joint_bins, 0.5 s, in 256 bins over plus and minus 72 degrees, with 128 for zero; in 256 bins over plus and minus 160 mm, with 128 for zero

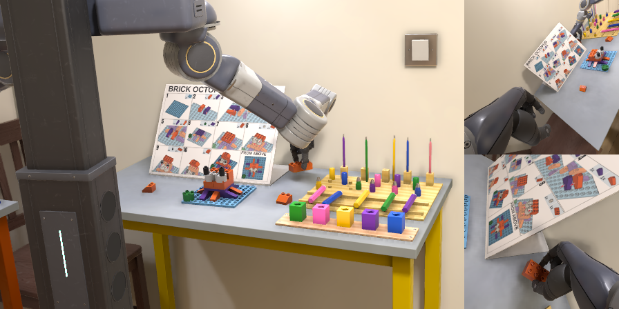R joints 51 55 -66 54 75 -59 -48, 602 -328 46, 0 0 -100, 80 60 0, 15, tips 15 26 124, 16 67 126, 6 44 63, -10 41 56, -22 42 51. L joints 82 70 -54 111 90 -93 -13, 402 319 312, 0 0 -100, -82 57 -1, 12, tips 15 -28 124, 16 -67 126, 6 -43 74, -10 -40 66, -21 -39 59. Torso joints 601. Base. Camera -1179 -675 600, 92 29 -27, 28 -96 -7

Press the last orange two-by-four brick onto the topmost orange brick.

152 121 118 169 110 121 162 1 128 128 128 128 128 128 128 128 128 128 129 127 128 128 128 128 128 128 128 128 128 128 33 128 128 128 128 128 128 128 128 128 128 128 128 128 128 128 129 128 128 128
